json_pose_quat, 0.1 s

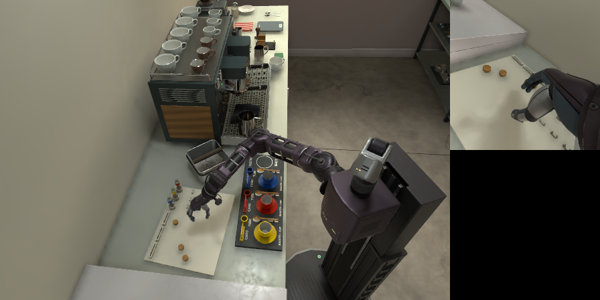R 554 -264 61, 6 27 -96, 98 -19 1, 46, tips 13 10 104, 20 68 105, 6 69 105, -8 34 55, -18 33 50. Base. Camera 550 422 1208, -13 -66 -74, -96 28 -8
{"arm": {"position": [0.554, -0.264, 0.061], "rotation": [0.086, -0.762, -0.632, -0.109], "gripper": 0.046, "thumb": [0.013, 0.010, 0.104], "index": [0.020, 0.068, 0.105], "middle": [0.006, 0.069, 0.105], "ring": [-0.008, 0.034, 0.055], "little": [-0.018, 0.033, 0.050]}, "base": [0.000, 0.000, 0.000]}

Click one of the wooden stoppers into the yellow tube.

{"arm": {"position": [0.602, -0.288, 0.042], "rotation": [0.044, -0.726, -0.683, -0.061], "thumb": [0.013, 0.009, 0.104], "index": [0.020, 0.069, 0.105], "little": [-0.018, 0.033, 0.049]}}
